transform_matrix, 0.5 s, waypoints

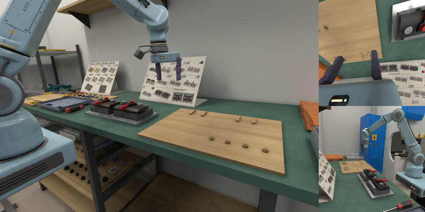R 467 -273 199, 0 -1 -100, 0 100 -1, 72. Base. Camera -61 -630 267, 79 55 -28, 56 -83 -6
matrix: -1.000 -0.005 0.001 0.467 -0.005 1.000 -0.011 -0.273 -0.001 -0.011 -1.000 0.199; gripper: 0.072
base: 0.000 0.000 0.000

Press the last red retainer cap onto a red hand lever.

done
